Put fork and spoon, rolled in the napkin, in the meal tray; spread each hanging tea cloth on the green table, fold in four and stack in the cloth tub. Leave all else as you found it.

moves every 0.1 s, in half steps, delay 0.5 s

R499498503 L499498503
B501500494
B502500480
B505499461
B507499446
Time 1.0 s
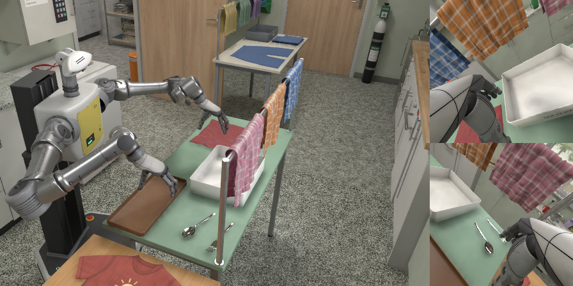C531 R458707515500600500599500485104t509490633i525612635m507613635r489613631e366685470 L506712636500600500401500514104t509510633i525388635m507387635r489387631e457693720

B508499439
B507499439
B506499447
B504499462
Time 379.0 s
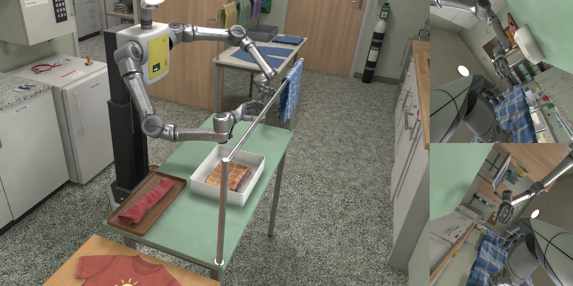C531 R567698656600498503497491600059t512513634i525588636m506588635r488589631e436713641 L592697716567494426574518565060t512487634i525411635m507411635r488411631e539649826

R498498501
R502498499 L501498497
R506498498 L505498496
R513500494 L511500494
R516500493 L516500493
R522498491 L522500491
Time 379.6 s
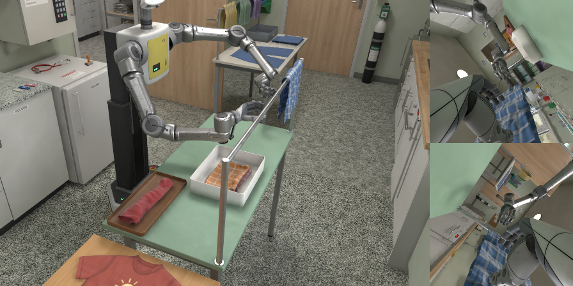C531 R568698656600497504496494600059t512513634i525588636m506588635r488589631e436713641 L593697716567493426574516565060t512487634i525411635m507411635r488411631e539649825

R526498489 L526498489
R527498487 L526498489
R527498487 L528498489
R526498489 L527498487
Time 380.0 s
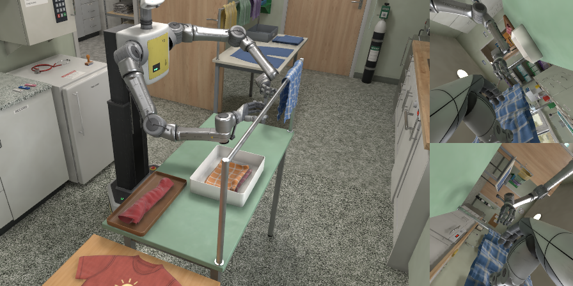C531 R570698655600497504496493600059t512513634i525588636m506588635r488589631e439712642 L595697715566493426574516565060t512487634i525411635m507411635r488411631e540650823

R527498491 L525498486
R527498491 L524498484
R527496493 L522498484
R523496505500496500500 L511496482499504498500
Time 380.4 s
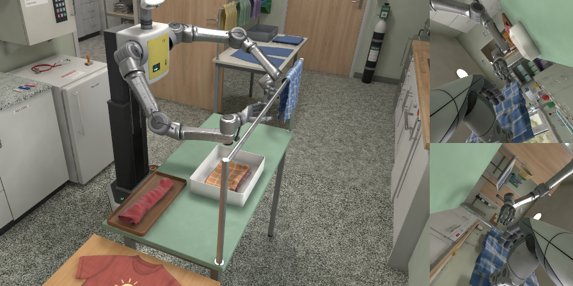C531 R576698652600497504496494600059t512513634i525588636m506588635r488589631e445708643 L601698712566493426574516565060t512487634i525411635m507411635r488411631e540651817

R514496518499490498500 L496496480499510498500
R506494525499486498500 L486496477499512498500
R502494527500486500500 L482494476499512498500
R502492527500488500500 L481494479499512498500
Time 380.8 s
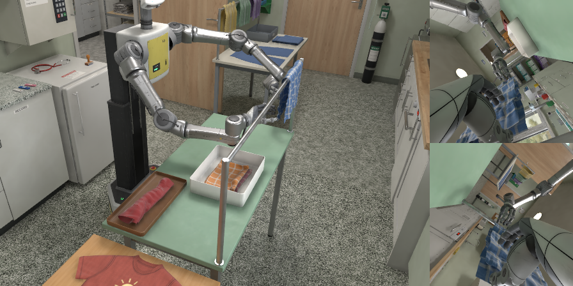C531 R582698650600497504496494600059t512513634i525588636m506588635r488589631e452704645 L607698709566493425575516565060t512487634i525411635m507411635r488411631e541653810

R499494523500490500500 L482494483499512498500
R498496520499492498500 L486496490499508498500
R498496513500494500500 L487496494499506498500
L492496496
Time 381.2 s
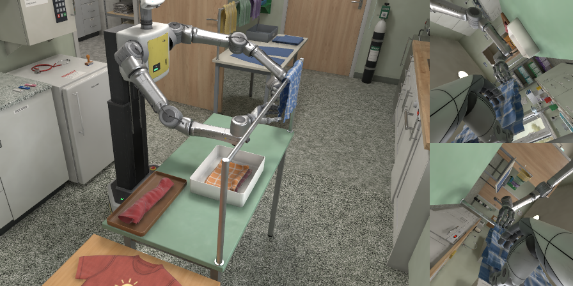C531 R585698654599496511489494599059t512513634i525588636m506588635r488589631e457701647 L606697705561492421579515559060t512487634i525411635m507411635r488411631e540655804

R497496503498498501500
hold
R496498501
hold
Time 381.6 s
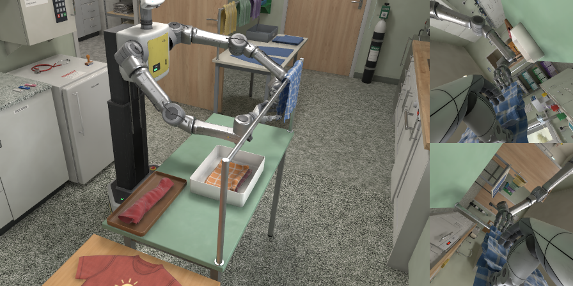C531 R586697658598496518482494598059t512513634i525588636m506588635r488589631e460699648 L603697701555491417583515554060t512487634i525411635m507411635r488411631e540655800

hold
hold
hold
hold
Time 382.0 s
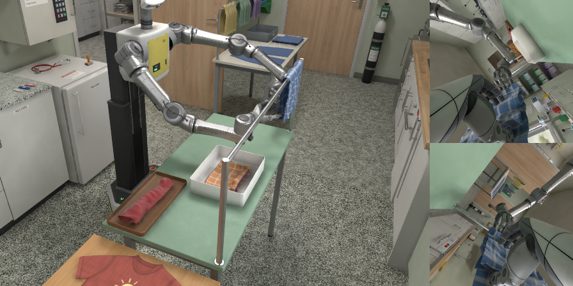C531 R586697659598496519481494598059t512513634i525588636m506588635r488589631e460699648 L603697701554491417584514553060t512487634i525411635m507411635r488411631e540655800

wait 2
Rt501504500i500497500m500498500r500497500 Lt500497500i500503500m500502500r500502500
Rt501506500i500495500m500495500r500495500 Lt501495500i500505500m500505500r500505500
Ri500495500 Lt501495500i500505500
Rt501504500i500495500m500495500r500495500 L496498501t501496500i500505500m500505500r500505500
Rt501504500i500495500m500495500r500495500 Lt501496500i500505500m500505500r500505500
Ri500495500m500495500r500495500 Lt501496500i500505500m500505500r500505500
Rt501504500i500494500m500495500r500495500 Lt501496500i500505500m500505500r500505500
Rt501504500i500494500m500495500r500495500 Lt501496500i500505500m500505500r500505500
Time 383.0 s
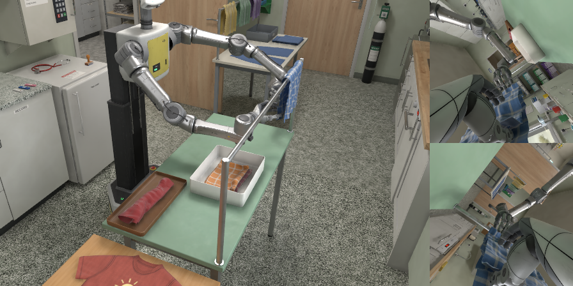C531 R586697659598496519481494598052t513517634i525585636m506585635r488586631e460699648 L603697701554491417584514553053t513484634i525415635m507414635r488414631e540655800

Ri500494500m500495500r500495500 Lt501496500i500505500m500505500r500505500
Rt501504500i500494500m500495500r500495500 Lt501496500i500505500m500505500r500505500
Rt501504500i500494500m500495500r500495500 Lt501496500i500505500m500505500r500505500
Rt501504500i500494500m500495500r500495500 Lt501496500i500505500m500505500r500505500
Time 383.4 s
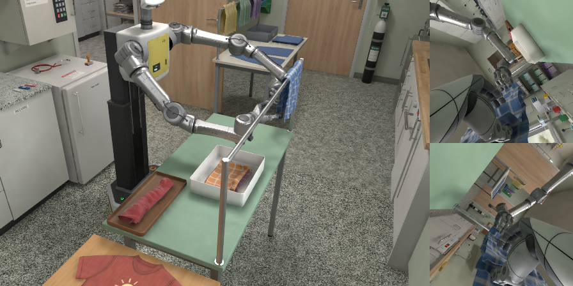C531 R586697659598496519481494598042t514521634i525579636m506579635r488580631e460699648 L603697701554491417584514553043t514479634i525421635m507420635r488420631e540655800

Rt501504500i500494500m500495500r500495500 Lt501496500i500505500m500505500r500505500
Rt501504500i500494500m500495500r500495500 Lt501496500i500505500m500505500r500505500
Rt501504500i500494500m500495500r500495500 Lt501496500i500505500m500505500r500505500
Rt501504500i500494500m500495500r500495500 Lt501496500i500505500m500505500r500505500
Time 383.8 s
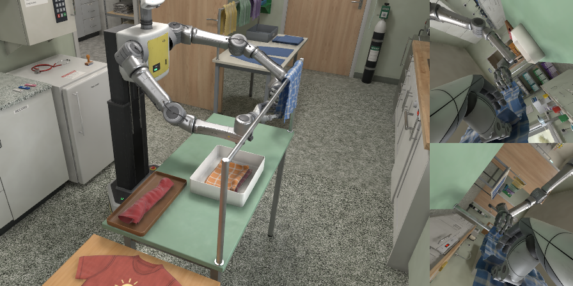C531 R586697659598496519481494598031t514526634i525572636m506573635r488574631e460699648 L603697701554491417584514553032t514475634i525427635m507426635r489426631e540655800

Rt501504500i500494500m500495500r500495500 Lt501496500i500505500m500505500r500505500
Rt501504500i500494499m500495500r500495500 Lt501496500i500505500m500505500r500505500
Rt501504500i500493499m500495500r500495500 Lt501496500i500505500m500505500r500505500
Rt501504500i500494499m500495500r500495500 Lt501496500i500506500m500505500r500505500
